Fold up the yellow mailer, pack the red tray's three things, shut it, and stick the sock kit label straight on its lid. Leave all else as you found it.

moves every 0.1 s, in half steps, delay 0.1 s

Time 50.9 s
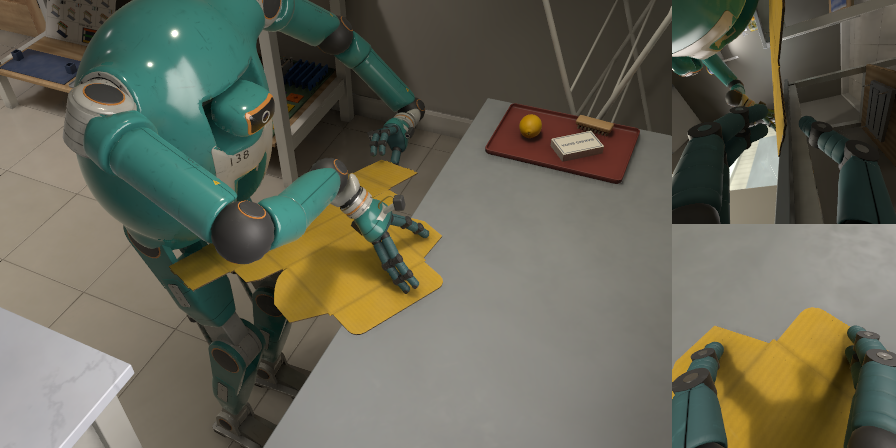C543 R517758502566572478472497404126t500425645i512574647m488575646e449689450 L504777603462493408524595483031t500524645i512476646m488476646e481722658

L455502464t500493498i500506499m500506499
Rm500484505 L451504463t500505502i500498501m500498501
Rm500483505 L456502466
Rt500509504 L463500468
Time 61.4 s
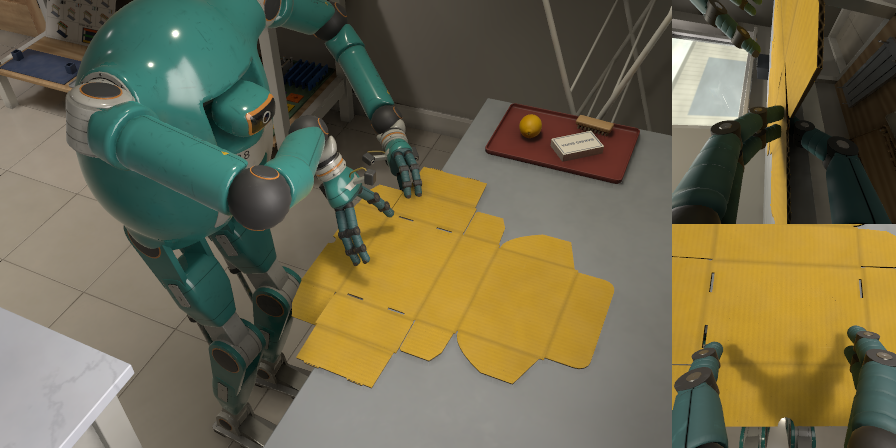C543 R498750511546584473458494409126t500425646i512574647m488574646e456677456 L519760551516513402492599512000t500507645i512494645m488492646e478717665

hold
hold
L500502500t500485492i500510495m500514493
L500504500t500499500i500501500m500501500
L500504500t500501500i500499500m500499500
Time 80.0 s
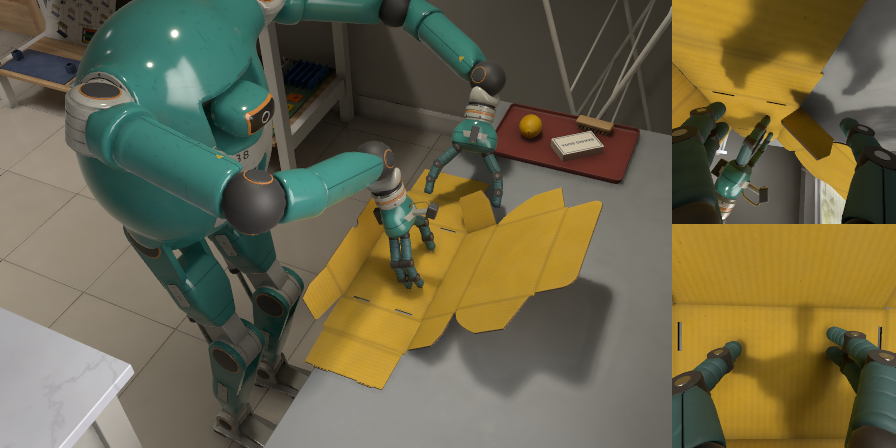C543 R519758498534592482460496408091t500445645i512552647m488554647e455677454 L543748535473573438594507467121t500570645i512432647m488432646e518693632

Rm500498500
Rt500498501 L503504500
hold
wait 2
Rm500497500 L495516478495500504500
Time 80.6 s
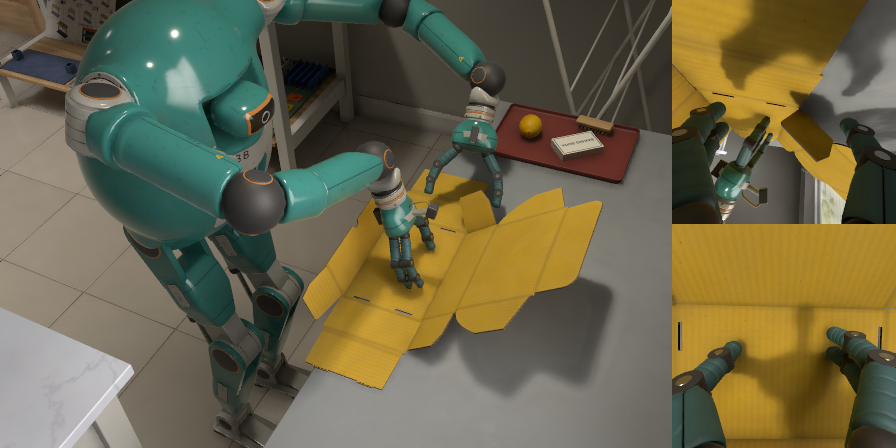C543 R519758498534592482461497408090t500446646i512552647m488554647e455677454 L543748535473573438594507467121t500570645i512432647m488432646e518693632

L490528456492500506500
L488530451489502506500
Rt500498500 L488524451488504505500
L485520453488504505500
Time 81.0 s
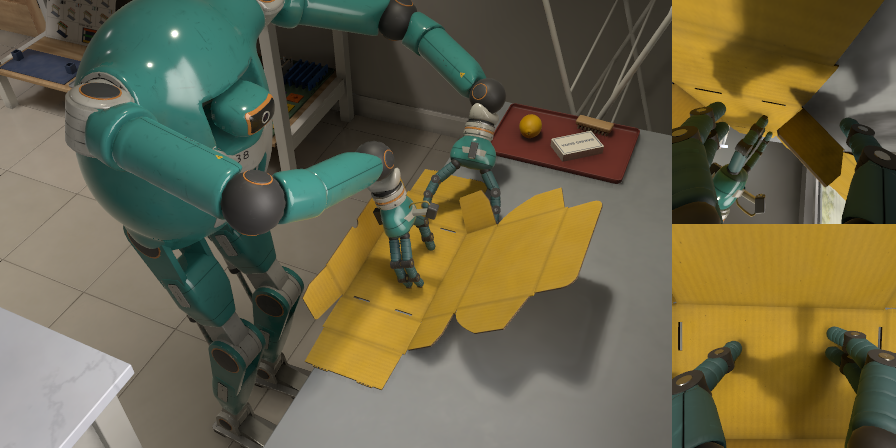C543 R519758498534592482461497408090t500446646i512552647m488553646e455677454 L540753526469568433594509466121t500570645i512432647m488432646e518699627

L483514457490504503500
L488508473493502501500
hold
Rm500498501
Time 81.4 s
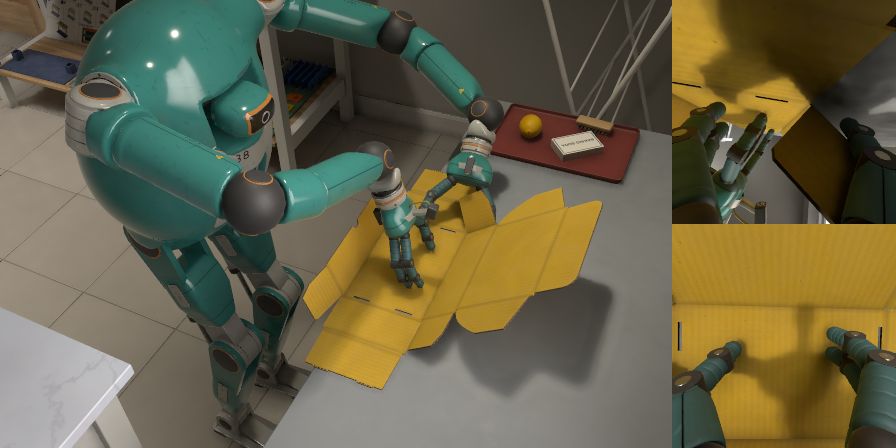C543 R519758498534592482461497408090t500445645i512552647m488553646e455677454 L537755519466563430593508463121t500570645i512432647m488432646e517704621

L503502500t500499500
L502500499i500504500m500505500
L496494501496502498500i500512500m500513500
L491486502489504496500m500512500
L487482503485504494500i500510500m500505500
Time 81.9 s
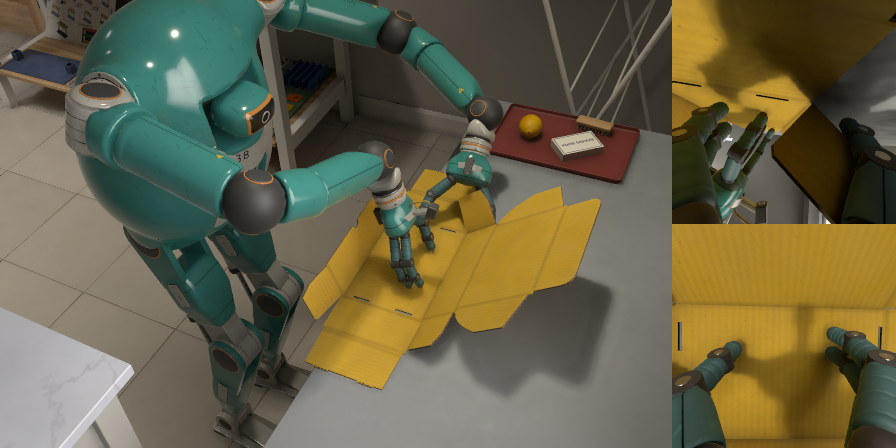C543 R519758498534592482461496408090t500446645i512552647m488553647e455677454 L537755519467562429592507463115t500569645i512437647m488438647e517704621

L484484500484504490500i500504500m500505500
L480492498480502482500t500496501i500501500m500503500
L477500498478500479500t500484503i500508501m500511501
L483512498483500483500t500470503i500519500m500520500
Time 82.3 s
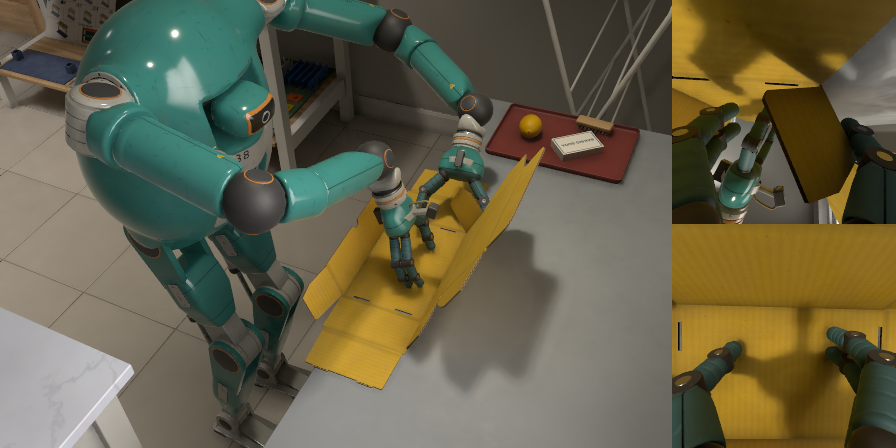C543 R519758498534592482461496408090t500446645i512552647m488553647e455677454 L534751519470555422592494461107t500569645i512445647m488446646e514706628

Rt500498501 L489520496490500488500t500462501i500526499m500526499
Rm500498500 L491528495492498491500t500472500i500518499m500519499
L489530499494498492500t500508497i500485500m500484500
L486526501t500512496i500479500
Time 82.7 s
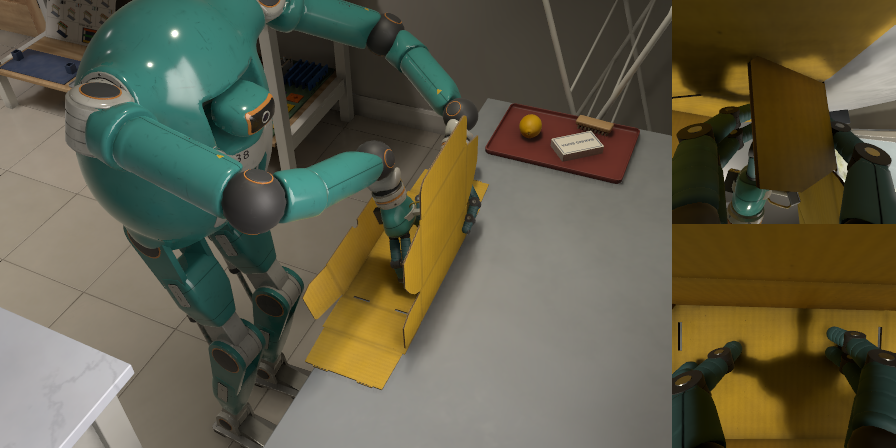C543 R519758498534592482461496408090t500446646i512552647m488553647e455677454 L532753518478550416591480464058t500544648i512468647m488469646e510711631

Lt500512496i500477500
Lt500507497i500473499
Li500469499
Lt500500499i500466498
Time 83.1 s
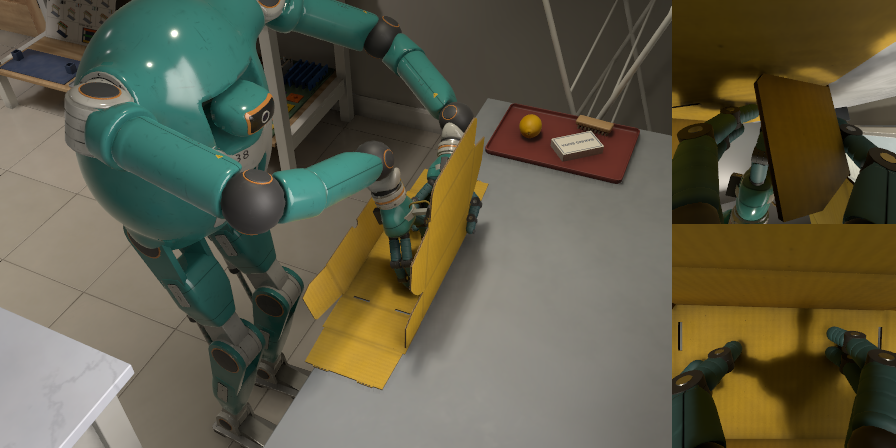C543 R519758498534592482461497408090t500446646i512552647m488553647e455677454 L531754518478548415591478464084t500558644i512466646m488448647e509712632

Lt500498500i500465497
Lt500496501i500463496
Lt500496502i500463495
Lt500496502i500464494
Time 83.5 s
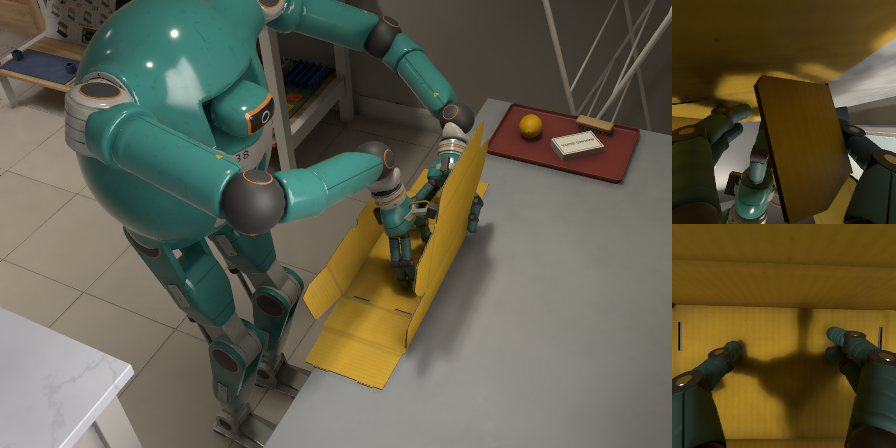C543 R519758498534592482461497408090t500446646i512552647m488553647e455677454 L531754518478548415591479465089t500559643i512457646m488447647e509712632

Lt500496502i500465494
Rt500502500i500498500m500495500 Lt500496501i500466493
Rt500511497i500489496m500488496 L489530506t500496501i500467493
R497520500t500512496 L488536505i500467492
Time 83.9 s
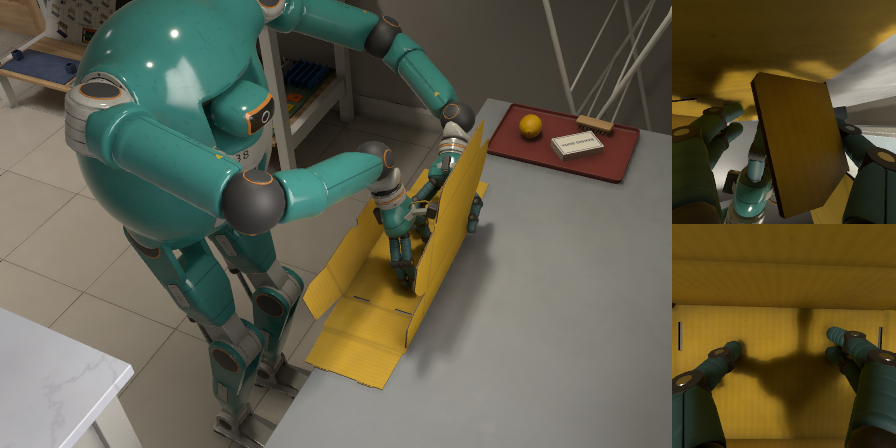C543 R519758498534592482461497408090t500446646i512552647m488553646e455677454 L532753518478548415591479465090t500556645i512449647m488447647e509712632

R496504498t500512495i500494499m500491499 Lt500497501
R491482492495502504500t500508501i500496500m500493500
R484476474506518501500t500517502i500486496m500486496
R474484456520536499500t500521500i500481493m500481494 L485536507t500498500i500468492
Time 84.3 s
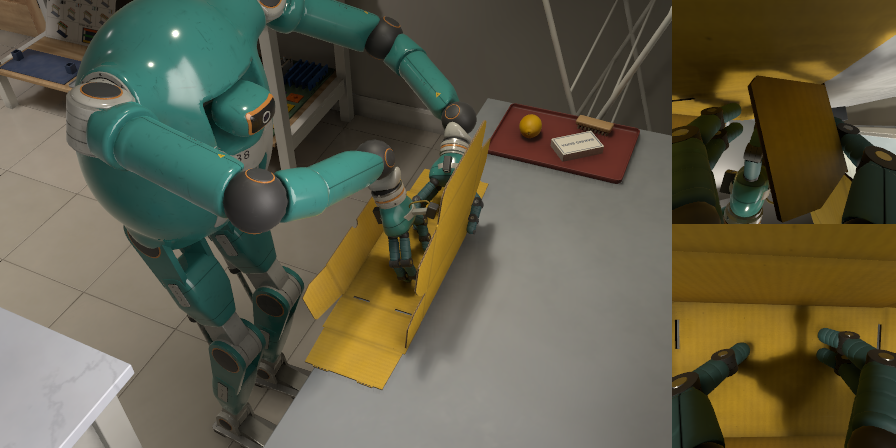C543 R518757498532593481460495408068t500456641i512542644m488542644e455676454 L532753517478547415592480465089t500554646i512448646m488447647e510712631

R463494442528544500500t500498499i500502498m500503499
R459492438531548500500t500495499i500506501m500506501e435496434 Li500472493
R458492436533550502500t500489498i500511502m500511502e429494436
R456490438535550502500m500505500 Lt500500499i500473493
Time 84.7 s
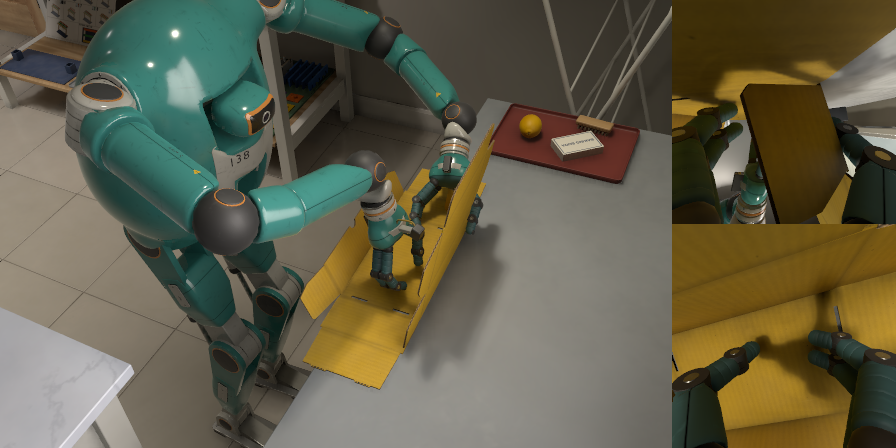C543 R511754486528595490434511426054t500464643i512534641m488535641e444676441 L532753517478547415592481465090t500553646i512444646m488447647e510712631

R454494434535550502500t500497498 Li500474494
R455496433534550503500 Lt500501500
R457500432534550503500 Li500476494
R462502432534550500500 Li500477495
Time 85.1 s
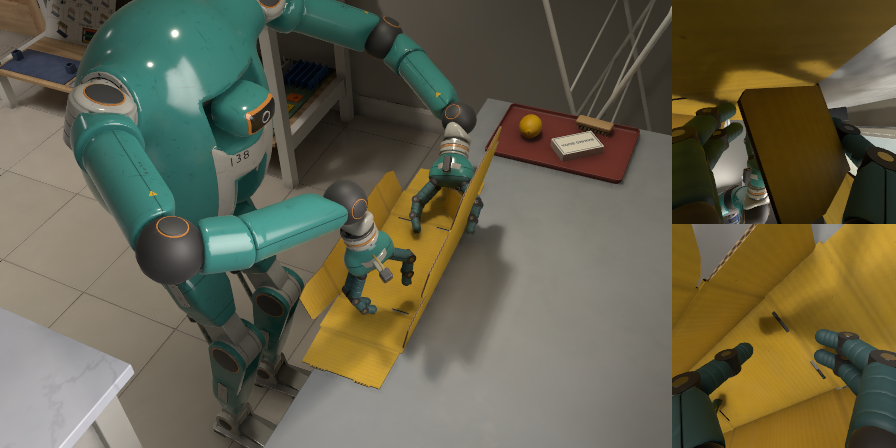C543 R501752472525597505411525461063t500459640i512539642m488539641e426676429 L532753517477547415592481465091t500553645i512443646m488447647e510712631

R467504434534550500500 Li500478495
R473506436534550500500 Lt500497500i500494499m500502500
R489508442537548498500 Lt500494500i500503501m500505500
R505510447539546494500 Lt500490500i500508501m500508500
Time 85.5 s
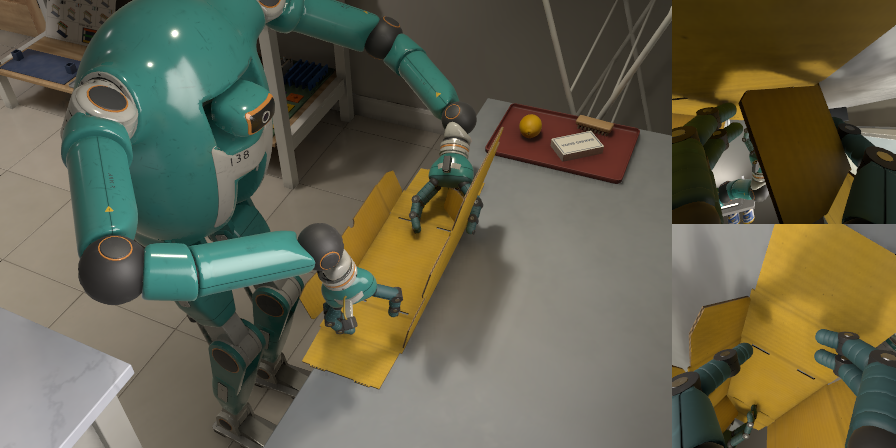C543 R494753458530594519405529505063t500459640i512540642m488540641e408676422 L532753517477547415592481465092t500554645i512443646m488447647e510712631

R525508461541542493500 Lm500505500
R543504480544536490500 Lt500494500m500503500
R554504502547524487500 Lt500497500
R555504517547514485500 Lt500499500i500502501
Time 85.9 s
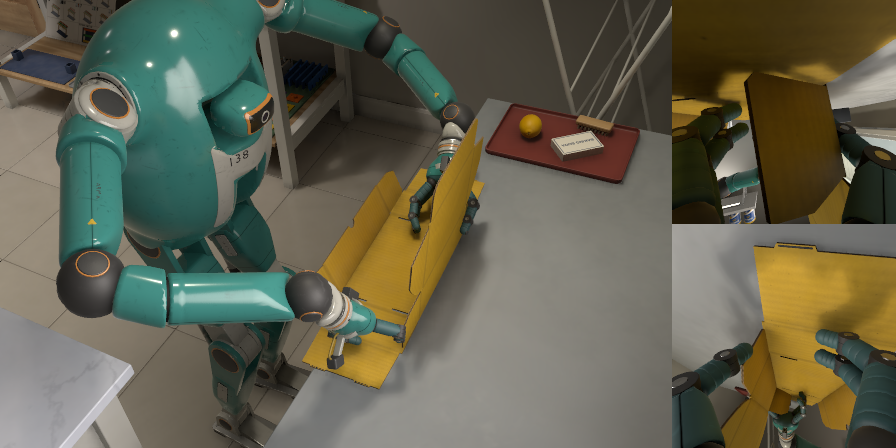C543 R498753450544582536414526544063t500459640i512540642m488540641e402682422 L530754518476548415591482464080t500548645i512449646m488454647e509712631

R536504515530506489500 Lm500499500
R514504504511502494500 Lt500500501i500501501
Lm500498500
Li500500501
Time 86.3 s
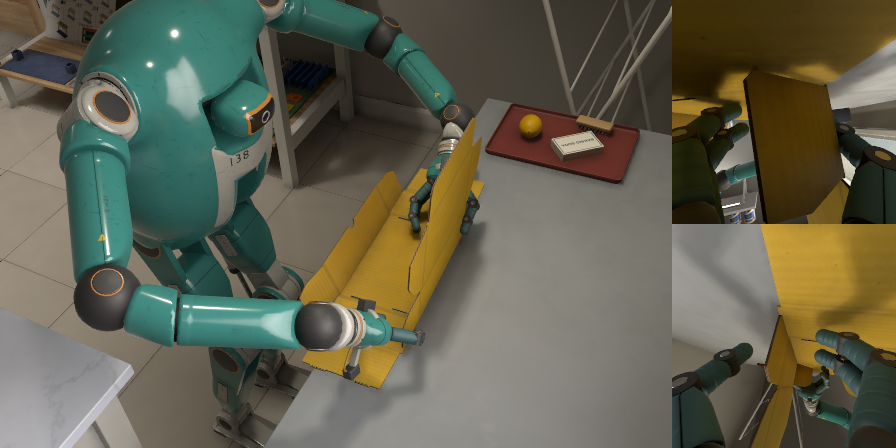C543 R506753453552569550419522555063t500459640i512540642m488540641e403691424 L530754518476548416591482464081t500549645i512449646m488454647e509712631

R501502502 Lt500499500
Lm500499500
R493502504503496503500
R472504513507486505500 Lt500499500
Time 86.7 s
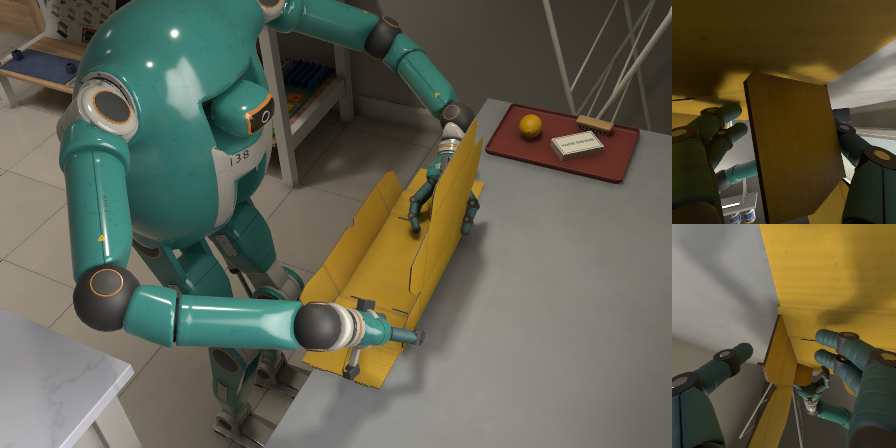C543 R506753453553569550419522555063t500459640i512540642m488540641e403691424 L530754518476548415591482464083t500550646i512448646m488452647e509712631

R458504524509480505500
R457502536509480505500 Lm500499500
R463502543507484505500
R474502550505490503500
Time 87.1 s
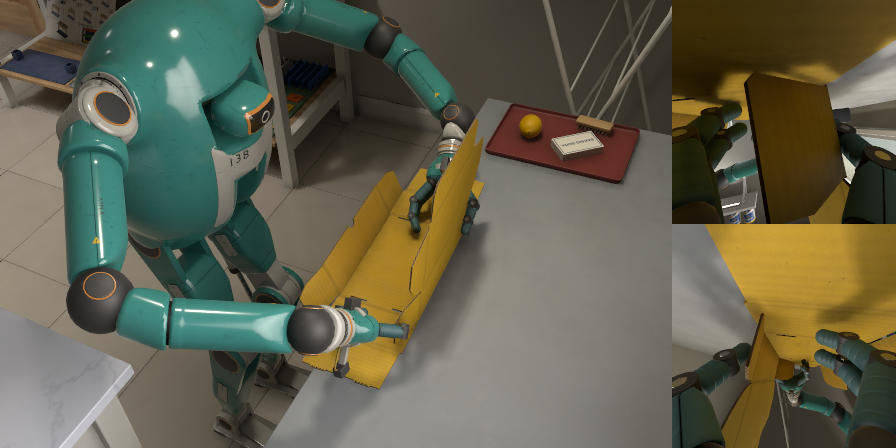C543 R498753458544567560413516546064t500458640i512540642m488540641e400692424 L530754518476548416591482464083t500551646i512449645m488452647e509712631

R485502554504492505500
R497502557t500501500
R512502555
R523504553
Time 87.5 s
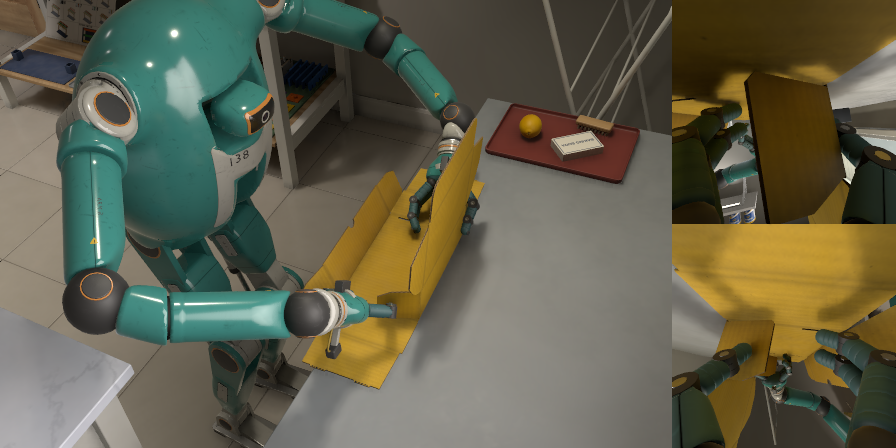C543 R494753470539567564410513541064t500458640i512540642m488540641e400692423 L530754518476548416591482464083t500551646i512449645m488452647e509712631

R532502551502498499500e539504509
R539502548502500499500t500501500
R544502541502502499500
R548504536500502497500
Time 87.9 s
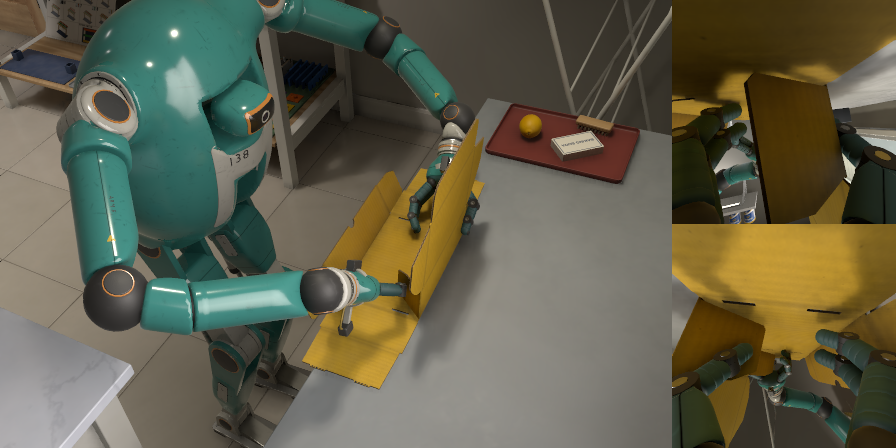C543 R500753481539566564410513541063t500459640i512540642m488540641e407693425 L530754518476548416591482464084t500551646i512448645m488452647e509712631

R534504519
R495502488498500501500
R464500465
R457500455498500504500t500499500
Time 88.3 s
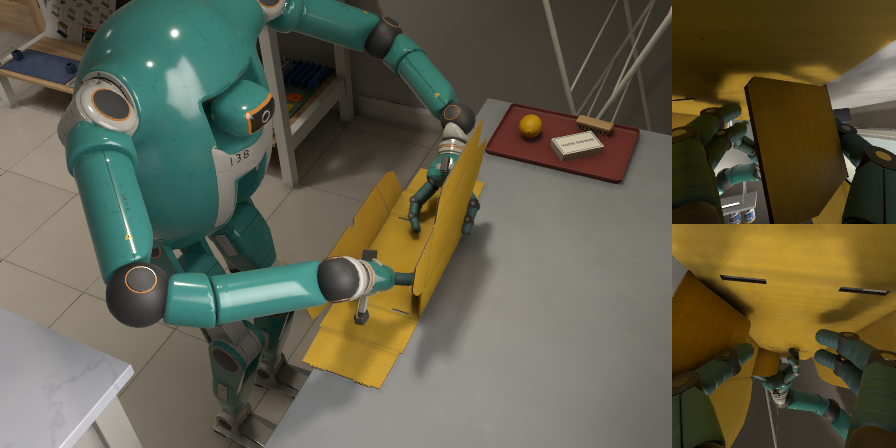C543 R505753485540566564410514541063t500460640i512540642m488540641e412694427 L530754518476548415591482464084t500551645i512448645m488452647e509712631

R462500451497500505500
R464500444492500506500
R463502437486500509500
R460504429479500515500
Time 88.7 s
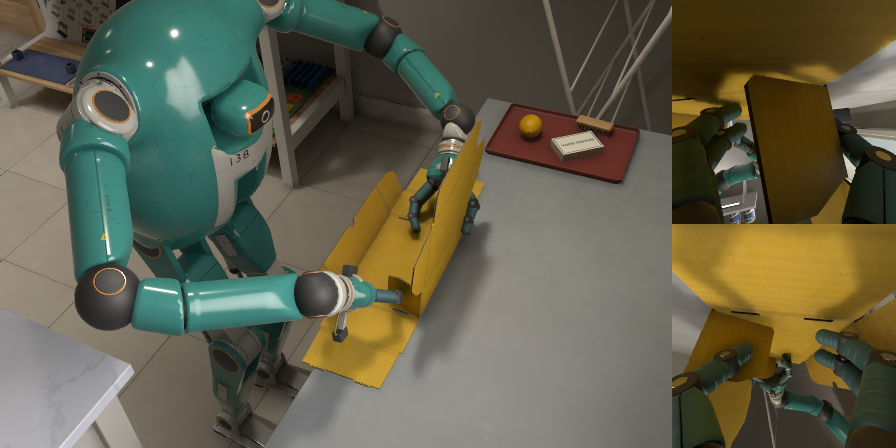C543 R496753476538568562410513541063t500459640i512540642m488540641e403690424 L530754518476548416591482464084t500551646i512448645m488452647e509712631

R454504432474502519500
R443502441472502520500
R433500459477500519500
R426498489484500516500
